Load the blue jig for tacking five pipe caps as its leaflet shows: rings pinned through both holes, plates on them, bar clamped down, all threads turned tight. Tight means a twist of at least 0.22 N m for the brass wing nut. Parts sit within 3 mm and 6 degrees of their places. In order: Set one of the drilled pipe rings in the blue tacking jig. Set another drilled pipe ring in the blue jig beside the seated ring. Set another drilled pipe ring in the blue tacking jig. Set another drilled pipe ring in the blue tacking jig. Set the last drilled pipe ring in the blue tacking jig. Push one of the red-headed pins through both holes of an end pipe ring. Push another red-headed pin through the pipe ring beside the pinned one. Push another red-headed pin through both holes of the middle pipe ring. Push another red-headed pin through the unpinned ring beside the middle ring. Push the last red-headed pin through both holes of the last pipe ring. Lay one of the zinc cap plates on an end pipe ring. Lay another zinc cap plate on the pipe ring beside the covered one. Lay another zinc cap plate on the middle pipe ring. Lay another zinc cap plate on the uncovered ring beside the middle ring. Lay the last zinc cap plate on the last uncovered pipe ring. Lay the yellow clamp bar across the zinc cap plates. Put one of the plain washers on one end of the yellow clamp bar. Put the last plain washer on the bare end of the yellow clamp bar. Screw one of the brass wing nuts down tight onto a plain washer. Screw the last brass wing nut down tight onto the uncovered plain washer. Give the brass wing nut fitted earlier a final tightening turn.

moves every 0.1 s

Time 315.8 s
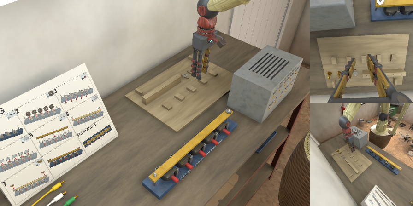C542 R548691513501600499430499428040e617568454

R479500548
R480502545
R484513538
R488524528
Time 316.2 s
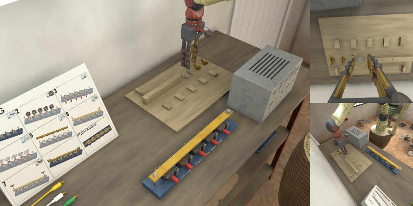C542 R539693532501600499430500429040e609579466

R494525514
R499519504
R502509499
hold
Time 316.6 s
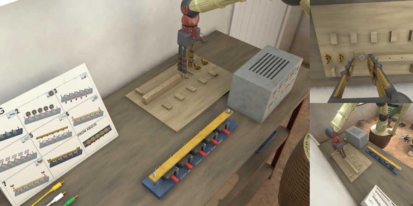C542 R537702536500600500430500429040e605585470

hold
R501504499500500500490
R500511498
R501514498
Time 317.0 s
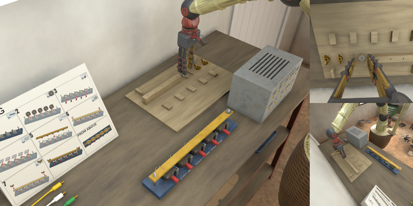C542 R537705536500600500430500429040e605587471

R501513499
R502512500
R502511499
hold
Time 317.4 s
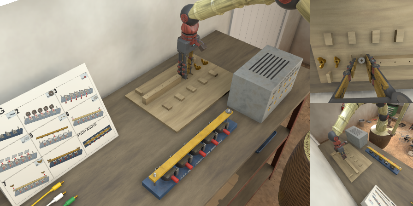C542 R537710536500600500430500429030e604589472

R501500499
R501498500
R501498500500500501486
hold
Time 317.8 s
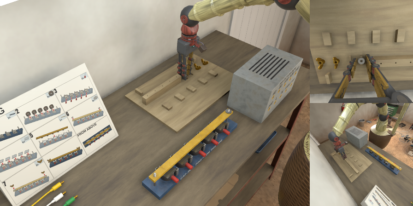C542 R537712536500600500430500429030e604589472

R502498500
hold
hold
hold
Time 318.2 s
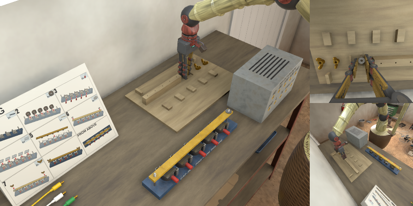C542 R537711536499600500430500429022e604589472

hold
R501498499500500500493
R501498499500500500504
hold
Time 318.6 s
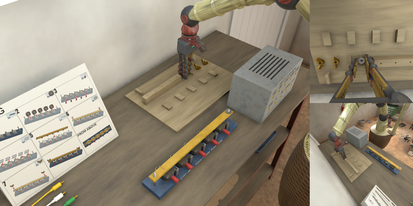C542 R537711536500600500430500429021e604589472

hold
R502498500
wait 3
R501488499
R501476498
R500461494
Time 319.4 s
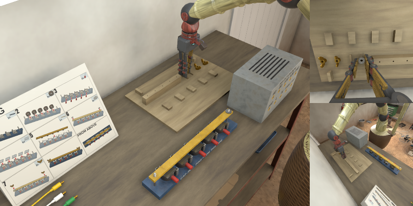C542 R537707536499600500430500429021e605587471

R499454487
R494460474
R491474461
R489488452
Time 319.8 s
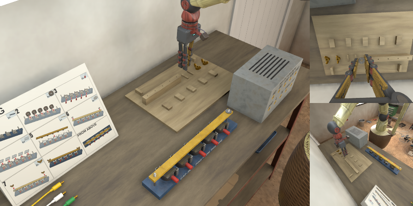C542 R535692525499600501430500429021e608577462

R488495447
R488499445
R488499446
R488498446
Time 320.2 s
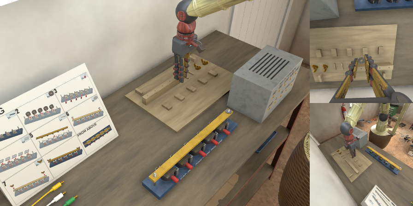C542 R529691502500600501430501429021e607572450

R488499446
R488499446
R488499446
R488498446
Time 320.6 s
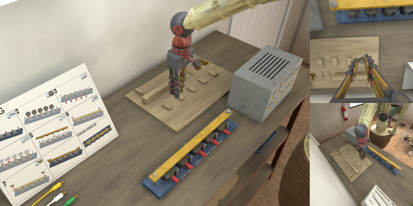C542 R523691479500600501430501429021e607569439

R488498446
R488498446
R488499446
R488499446
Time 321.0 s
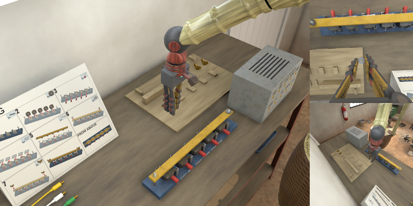C542 R518692455500600501430501429021e605567429

R488498446
R488498446
R488498446
R488499446
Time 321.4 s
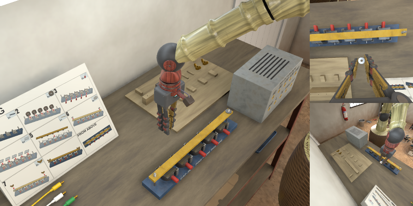C542 R513692435500600501430501429021e603568420

R488499446
R488499446
R488498447
R488498448
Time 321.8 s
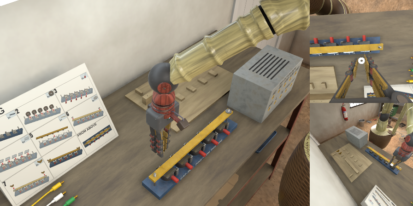C542 R507692412500600501430501429021e599570410

R490498451
R492498462
R495498475
R498498489
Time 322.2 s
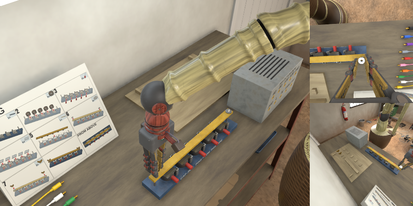C542 R503692393500600501430501428021e596572403

hold
R502499500499500500500
R502498500
hold
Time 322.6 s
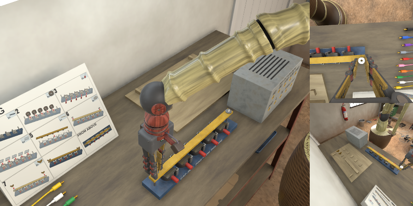C542 R503692391500600500430500429021e596572403

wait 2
R501499500
R501502501
R501504501
R502504501
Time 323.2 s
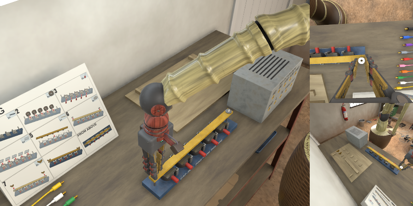C542 R502693391500600500430500429021e595573403

R502503501
R502503500500500500500
R501503500
R501504500
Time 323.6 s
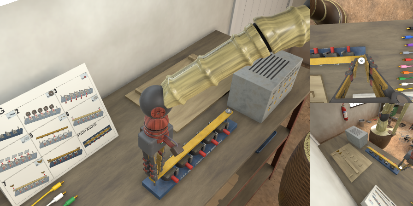C542 R503696392500600500430500429021e594574403

R501504500
R501503500
R502501500
R502500500
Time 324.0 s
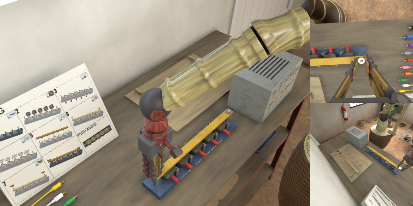C542 R502698392500600500430500429021e593575403

hold
hold
R502498499500500500510
R502498499500500500509
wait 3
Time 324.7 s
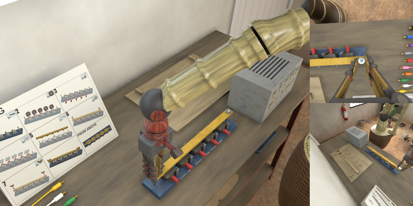C542 R503698392500600500430500429025e593575403

R501498500
hold
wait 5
R502498500
hold
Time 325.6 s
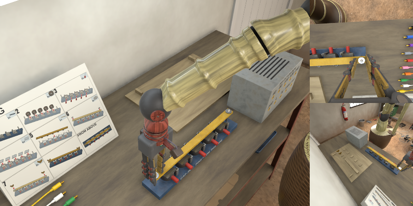C542 R503698392500600500430500429030e593575403

hold
hold
R502489500
R502480502500500500506
R505479511
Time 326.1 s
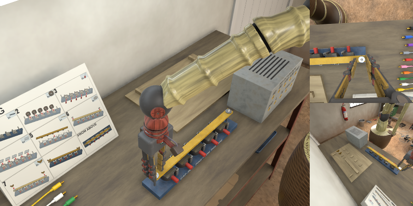C542 R503694392500600500430500429030e595573403

R510485523
R514492538
R516495548
R519498553
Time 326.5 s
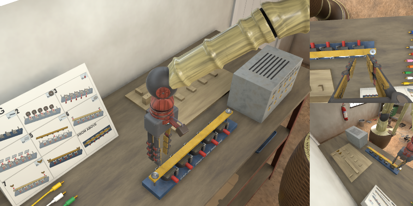C542 R507691407500600500430500429036e600569410

R518497553
R519498552501500500500
R519499552
R519498553
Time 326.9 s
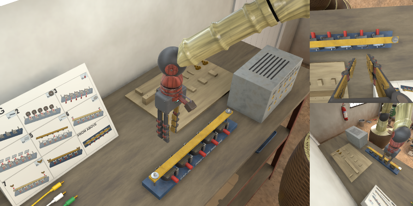C542 R515690430500600499430499429036e605566419

R519498553
R518498553
R518498553
R519498553
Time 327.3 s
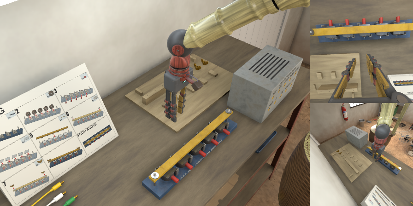C542 R521690450500600499430499429036e608565428

R519498552
R519498552
R519498553
R518498553
